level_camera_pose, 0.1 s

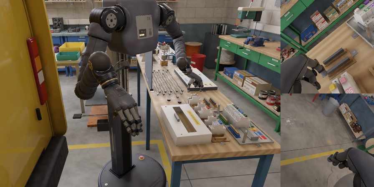R -47 381 599, 0 100 0, 73 0 -68, 96, tips 15 -12 123, 21 106 124, 4 106 125, -13 107 122, -28 104 102. L 372 561 1290, 0 100 1, -100 0 -10, 47, tips 15 -4 124, 15 -88 125, 6 -43 74, -10 -40 66, -22 -39 60. Base. Camera 664, 0 41 91, 100 0 0
R488595400500600500573500432096t500500500i500500500m500500500r500500500l500500500 L593640572500600501400500490047t500500500i500500500m500500500r500500500l500500500 B500500500

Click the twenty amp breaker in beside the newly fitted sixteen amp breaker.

L593646573500600501401500489031t500488500i500513500
